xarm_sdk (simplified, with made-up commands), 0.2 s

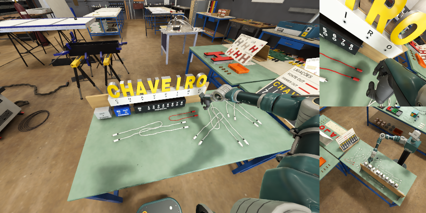R 593 -432 112, -6 1 -100, 99 -14 -6, 10, tips 18 29 106, 18 65 108, 6 43 74, -10 41 66, -22 39 60. Base. Head -11 46. Camera 132 -22 666, 68 -14 -72, -20 -98 0
arm.set_servo_cartesian([592.9, -432.1, 111.7, -176.7, -0.3, 81.8])
arm.set_gripper_position(89)
arm.move_thumb(17.5, 29.2, 106.2)
arm.move_index(17.6, 65.1, 107.7)
arm.move_middle(6.4, 43.4, 74.1)
arm.move_ring(-10.1, 40.6, 65.6)
arm.move_little(-21.7, 39.4, 59.6)
base.move(0.0, 0.0, 0.0)
head.move(-11.5, 45.8)

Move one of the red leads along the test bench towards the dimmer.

arm.set_servo_cartesian([602.3, -424.4, 69.3, -179.1, -0.4, 87.7])
arm.set_gripper_position(92)
arm.move_thumb(17.3, 28.4, 106.2)
arm.move_index(17.3, 65.1, 107.8)
arm.move_middle(6.3, 43.2, 74.6)
arm.move_ring(-10.1, 40.3, 65.8)
arm.move_little(-21.1, 39.1, 59.6)
base.move(0.1, -0.2, 0.0)
head.move(-11.4, 45.8)
